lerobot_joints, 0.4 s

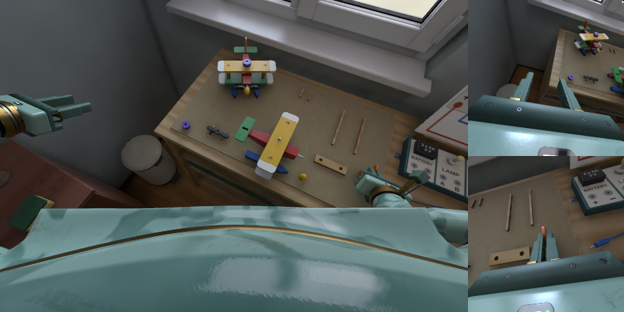R joints 22 78 -89 125 -4 -90 -25, 296 -429 871, 72 -38 -58, -47 -88 0, 5. L joints 102 102 -123 123 -108 18 -6, 420 395 1041, 75 -34 -57, -42 -91 1, 50. Torso joints 404. Base. Camera 104 0 1418, 41 0 -91, 0 -100 0
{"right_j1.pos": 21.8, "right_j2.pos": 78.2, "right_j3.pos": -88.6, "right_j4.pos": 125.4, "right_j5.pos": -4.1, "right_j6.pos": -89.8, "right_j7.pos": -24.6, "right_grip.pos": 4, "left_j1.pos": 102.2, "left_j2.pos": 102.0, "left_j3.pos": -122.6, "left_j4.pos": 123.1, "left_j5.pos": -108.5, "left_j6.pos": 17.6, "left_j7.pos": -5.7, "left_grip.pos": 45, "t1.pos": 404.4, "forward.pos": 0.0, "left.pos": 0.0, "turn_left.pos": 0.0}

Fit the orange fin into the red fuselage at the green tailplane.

{"right_j1.pos": 25.6, "right_j2.pos": 89.6, "right_j3.pos": -85.8, "right_j4.pos": 135.1, "right_j5.pos": -7.4, "right_j6.pos": -77.5, "right_j7.pos": -35.9, "right_grip.pos": 0, "left_j1.pos": 102.2, "left_j2.pos": 102.0, "left_j3.pos": -122.6, "left_j4.pos": 123.1, "left_j5.pos": -108.4, "left_j6.pos": 17.5, "left_j7.pos": -5.7, "left_grip.pos": 45, "t1.pos": 404.4, "forward.pos": 0.0, "left.pos": -0.1, "turn_left.pos": 0.0}
